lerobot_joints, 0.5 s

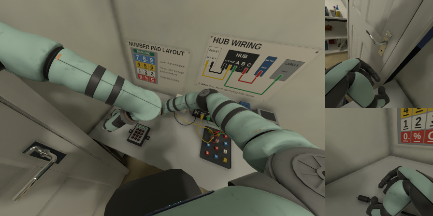R joints 74 24 -108 60 -42 -18 -144, 599 19 35, 8 80 -60, 100 -10 0, 13, tips 14 21 91, 14 57 92, 5 36 62. L joints 120 24 -105 115 147 -128 -51, 381 105 277, 76 36 -54, 59 -72 36, 5, tips 14 -27 90, 15 -52 92, 5 -36 62. Torso joints 297. Base. Head -15 47. Camera 108 -22 620, 60 -18 -78, -26 -97 2
{"right_j1.pos": 73.7, "right_j2.pos": 24.3, "right_j3.pos": -107.6, "right_j4.pos": 60.0, "right_j5.pos": -41.5, "right_j6.pos": -18.2, "right_j7.pos": -144.1, "right_grip.pos": 16, "right_thumb_x.pos": 14.2, "right_thumb_y.pos": 21.5, "right_thumb_z.pos": 90.9, "right_index_x.pos": 14.3, "right_index_y.pos": 57.4, "right_index_z.pos": 91.7, "right_middle_x.pos": 5.1, "right_middle_y.pos": 36.3, "right_middle_z.pos": 62.5, "left_j1.pos": 120.3, "left_j2.pos": 24.4, "left_j3.pos": -105.2, "left_j4.pos": 114.8, "left_j5.pos": 147.1, "left_j6.pos": -128.1, "left_j7.pos": -51.3, "left_grip.pos": 6, "left_thumb_x.pos": 14.2, "left_thumb_y.pos": -26.5, "left_thumb_z.pos": 89.9, "left_index_x.pos": 14.8, "left_index_y.pos": -52.4, "left_index_z.pos": 91.6, "left_middle_x.pos": 5.4, "left_middle_y.pos": -36.0, "left_middle_z.pos": 61.9, "t1.pos": 297.2, "forward.pos": 0.0, "left.pos": 0.0, "turn_left.pos": 0.0, "pan.pos": -14.9, "tilt.pos": 46.8}

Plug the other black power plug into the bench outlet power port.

{"right_j1.pos": 66.9, "right_j2.pos": 13.0, "right_j3.pos": -99.3, "right_j4.pos": 42.4, "right_j5.pos": -59.1, "right_j6.pos": -11.3, "right_j7.pos": -137.9, "right_grip.pos": 16, "right_thumb_x.pos": 14.3, "right_thumb_y.pos": 21.3, "right_thumb_z.pos": 90.9, "right_index_x.pos": 14.1, "right_index_y.pos": 56.9, "right_index_z.pos": 92.1, "right_middle_x.pos": 5.0, "right_middle_y.pos": 36.4, "right_middle_z.pos": 62.1, "left_j1.pos": 120.3, "left_j2.pos": 24.4, "left_j3.pos": -105.2, "left_j4.pos": 114.8, "left_j5.pos": 147.2, "left_j6.pos": -128.1, "left_j7.pos": -51.3, "left_grip.pos": 7, "left_thumb_x.pos": 14.3, "left_thumb_y.pos": -26.5, "left_thumb_z.pos": 89.9, "left_index_x.pos": 14.7, "left_index_y.pos": -52.9, "left_index_z.pos": 92.3, "left_middle_x.pos": 5.4, "left_middle_y.pos": -36.1, "left_middle_z.pos": 62.1, "t1.pos": 297.1, "forward.pos": 0.0, "left.pos": 0.1, "turn_left.pos": 0.0, "pan.pos": -14.9, "tilt.pos": 46.8}
